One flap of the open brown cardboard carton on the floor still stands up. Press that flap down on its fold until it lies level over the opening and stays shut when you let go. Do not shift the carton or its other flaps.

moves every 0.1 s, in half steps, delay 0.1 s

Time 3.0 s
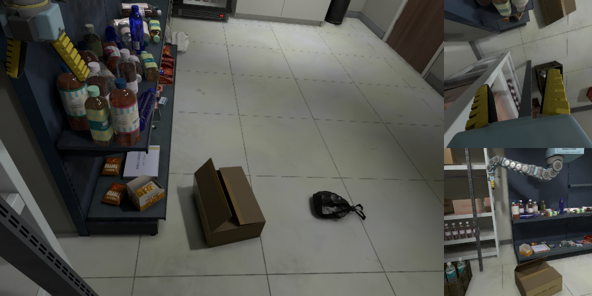C544 R425583371500600500600500508092e449526422

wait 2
R500502500
R501504497
R503508496501500502500
R503510496
R504514496499500503500
R505514493500498504500
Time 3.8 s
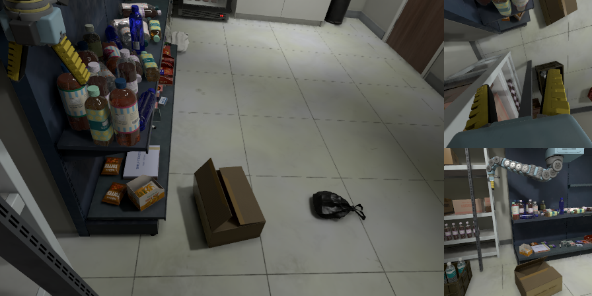C544 R425585370499600500600501508092e449527421

R507518492500498504500
R508520489500500504500
R510526488501500506500
R510530488503498505500e513532489
R512532487501498506500
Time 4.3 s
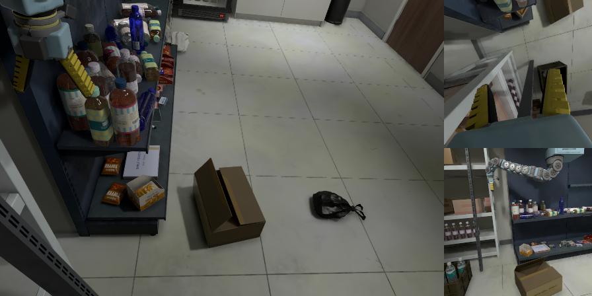C544 R427590368494600501599505509092e453533419

R516534487501498506500
R520536486501498506500
R517538485499496507500
R518544487499496507500
R523548488499496507500
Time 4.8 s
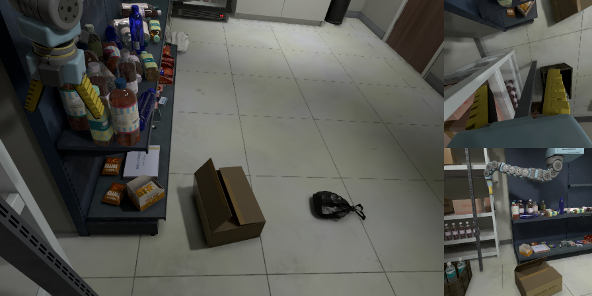C544 R431600364489599502599511511092e458542416

R522546487499496507500
R525552487502496508500
R528558488502496508500
R533558490499494507500
R535560494498494505500e528578502
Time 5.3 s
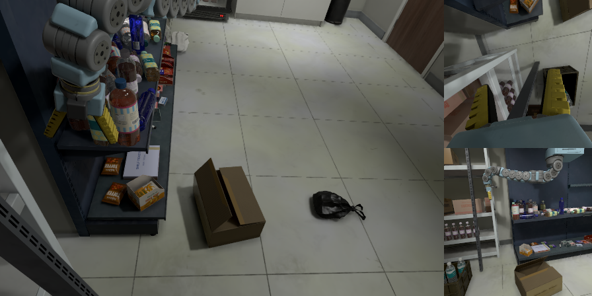C544 R438614360481598502597518515092e465555414

R536564496498494505500e529576504
R536566496499494507500e530570507
R544570498501494506500e529570508
R544570503498492505500e532574511
R542570504497492504500e533572517
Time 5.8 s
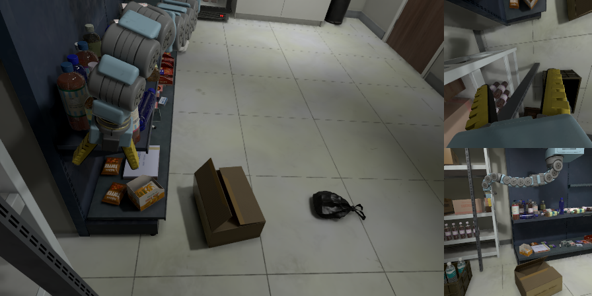C544 R449632359475597501595524521092e473574414

R547576510499494503500e530574519
R548574512499492503500
R549576513498492501500
R554576518498492501500
R552578523498492501500
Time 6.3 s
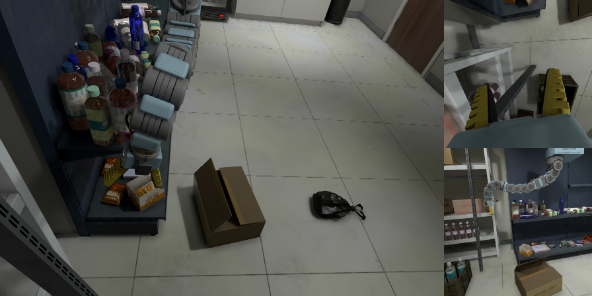C544 R462652362473596498593527527092e482593420

R552578528498494501500
R554578531497494499500
R555576535499492498500
R553576543501494497500
R551572544498496496500
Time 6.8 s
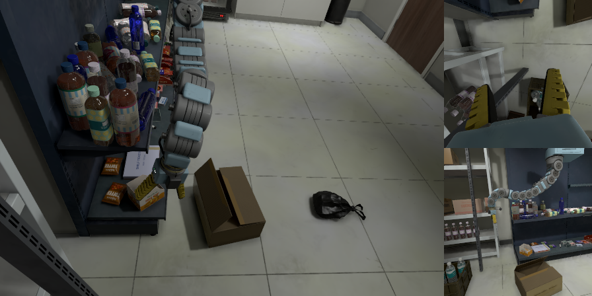C544 R477674370473596495590527533092e491613429

R552572546498494496500
R553572552500494496500
R551568553499496494500
R547564555499496494500
R545562558501498493500
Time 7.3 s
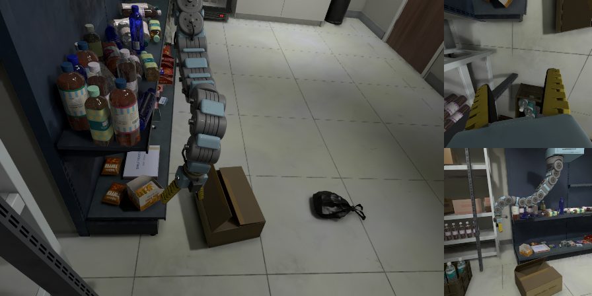C544 R492695384477597493590523537092e499633447

R544560561501498493500
R541554560499498494500
R538554562501500493500
R536550563502500495500
R534546564502500495500
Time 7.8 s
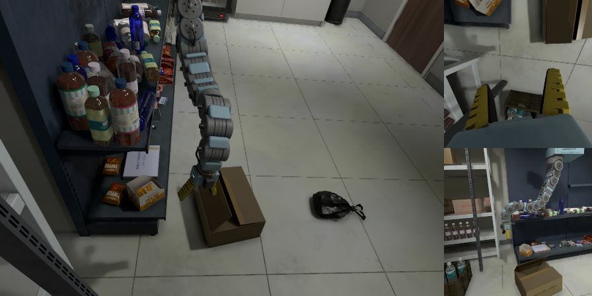C544 R503710400483598494591518538092e502643459

R532542564501500493500
R527542563501502493500
R522540563502502495500e513528556
R523534560502502495500e512524555
R522530558503502492500e506522553
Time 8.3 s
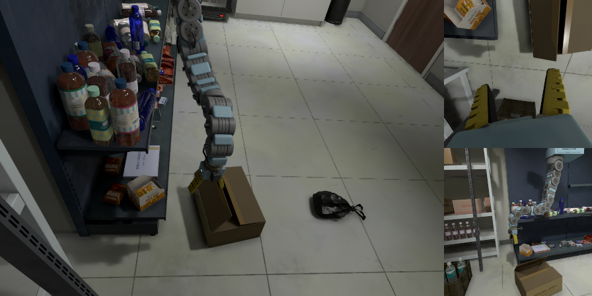C544 R511722417488599495592513538092e505652476

R518526554501502493500
R515526553502504495500
R514526555503504496500
R511520548502504495500
R509518545502504495500
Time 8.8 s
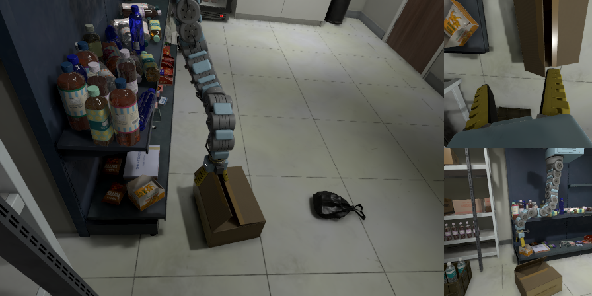C544 R516729433494600497593507535092e506658490

R508516543503504496500
R509514540501504497500
R507512537501502497500
R503514537503502496500
R503512532503504496500
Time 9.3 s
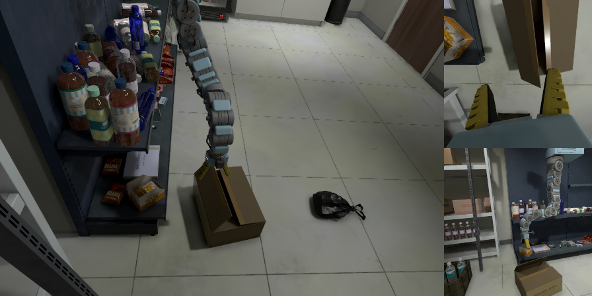C544 R518733444497600498595503532092e506660501

R503508528
R503506523500502500500
R501504520502502499500
R501504515501502497500
R499504512
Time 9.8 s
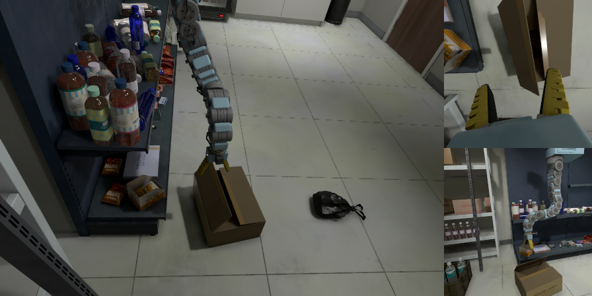C544 R519736452499600500595501530092e506662507

R499504512502502499500
R502502508
hold
hold
hold
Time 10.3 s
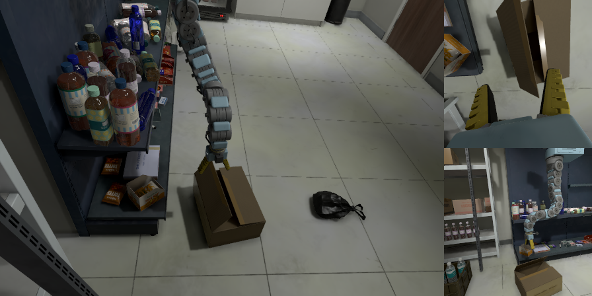C544 R519736454500600500596500528092e506662509

R498502501
R500512500e501510502
R500528500e503528501
R500540500e501540502
R500542500e501542502
R500534500e501536502
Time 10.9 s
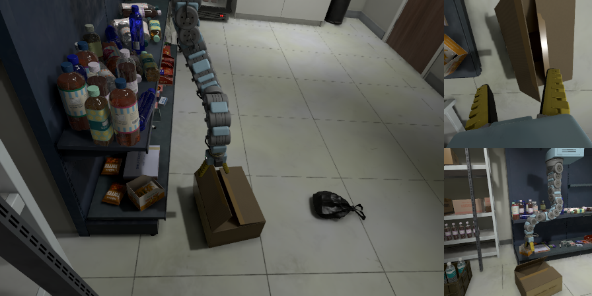C544 R519743454500600500596500528092e506667509

R500518500e499520503
hold
hold
R497516513500500500460
R496530527500500500460
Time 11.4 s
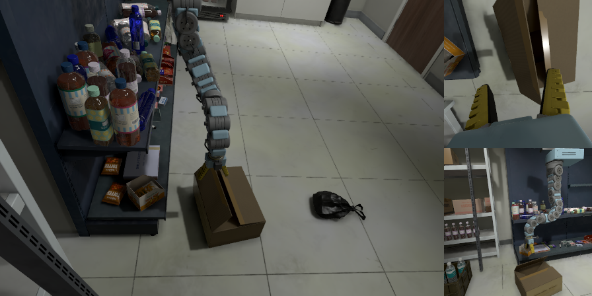C544 R519747454500600500596500528092e506672509

R495536534500500500460
R495532530498500501460
R495530525498500501460
R495532530500500500460
R496534531500500500473
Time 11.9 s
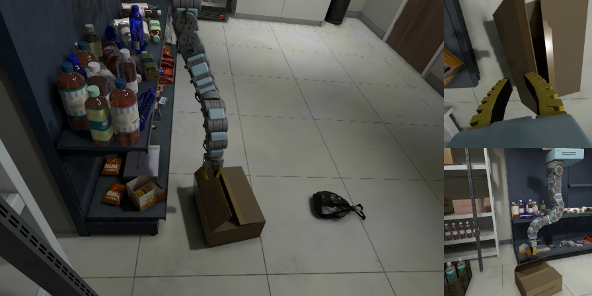C544 R517756463500600500596500528018e504675516

R496534529
R501534520
R507532510
R517534503
R522540504
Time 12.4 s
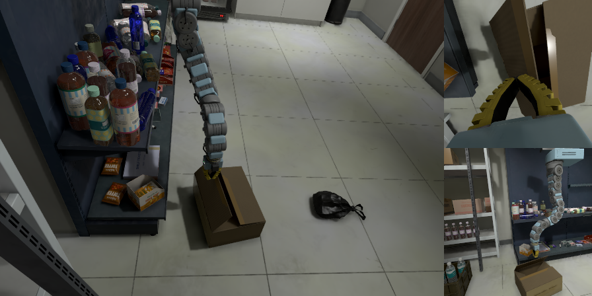C544 R518766468499600500596501528000e504678519

R523542506499500498500
R523544506
R521544507
R521546505
R518546504
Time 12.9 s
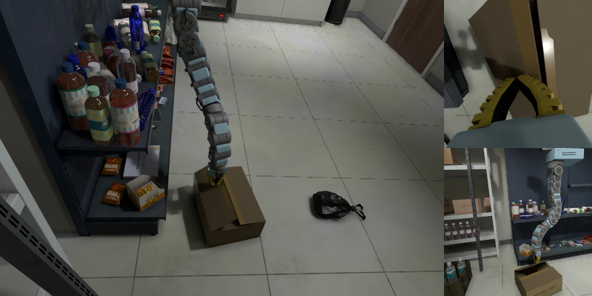C544 R525779470500600500596500528000e506681514

R515544504
R511538504
R506532504
R504524500
R503516501
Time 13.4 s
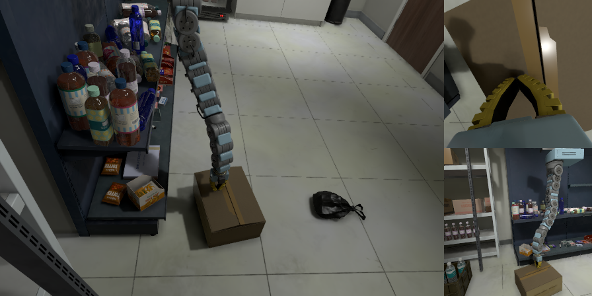C544 R528790471500600500596500528000e507683504

R501510502
R500506500
R500506500
hold
hold
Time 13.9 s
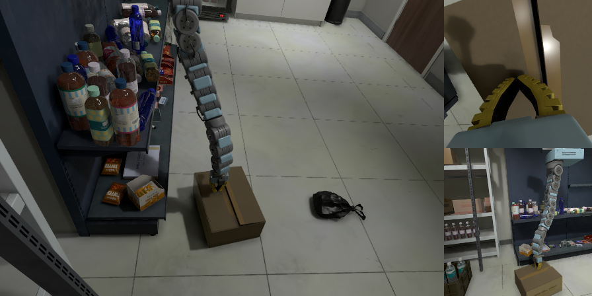C544 R528792471500600500596500528000e507683500

R501484502
R501464502500500500540
R501450506500500500540e513490554
R501440502500500500540e526478552
R501428493500500500540e534470546
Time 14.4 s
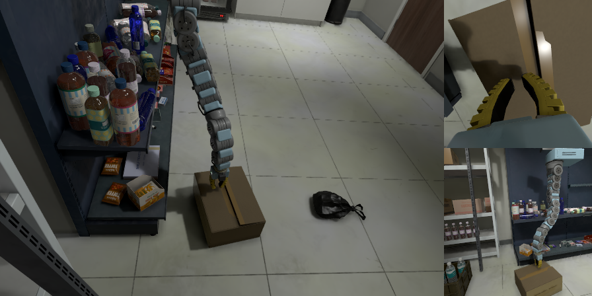C544 R528783471501600500596499529028e508682509

R499422498501500502540
R498422501501500502534
R497432499499500503500
R499448498
R498474501
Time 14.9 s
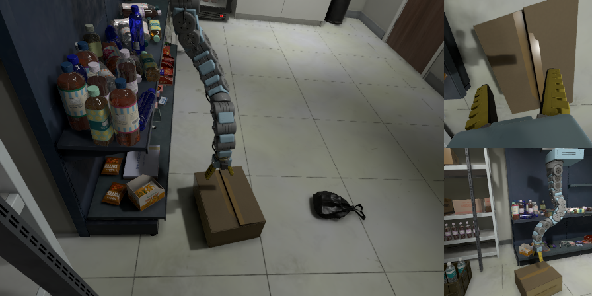C544 R528763471501600499596499528092e515674521

R499492498
R499498498
hold
hold
hold
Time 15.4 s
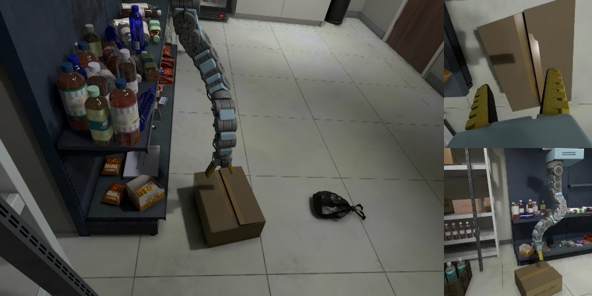C544 R528761471500600500596500529092e516672522

hold
hold
hold
hold
hold
